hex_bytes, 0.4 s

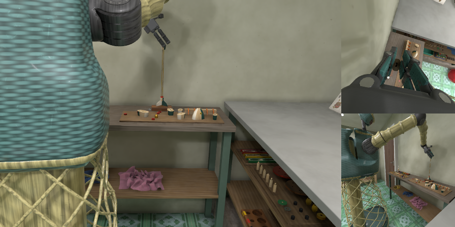R -30 71 1683, 63 78 3, 5 0 -100, 18. Base. Camera 463, 1 28 96, 100 -3 0

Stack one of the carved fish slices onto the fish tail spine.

7A6806870800800800FFA800800800
